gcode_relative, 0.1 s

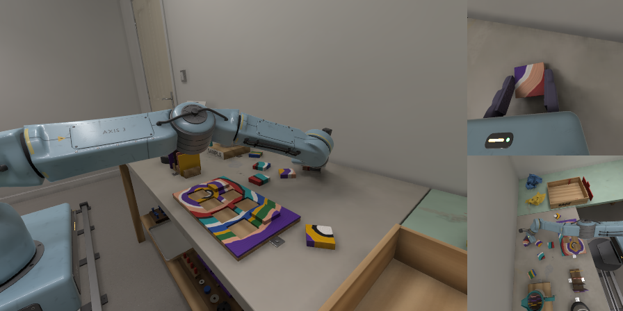R 891 -115 19, 75 36 -56, 43 -90 0, 49. Camera 252 -495 302, 56 77 -32, 79 -60 -6

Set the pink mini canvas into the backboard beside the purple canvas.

G91 G1 X0.1 Y0.1 Z2.8 A0.0 B0.0 C0.0 S41.5
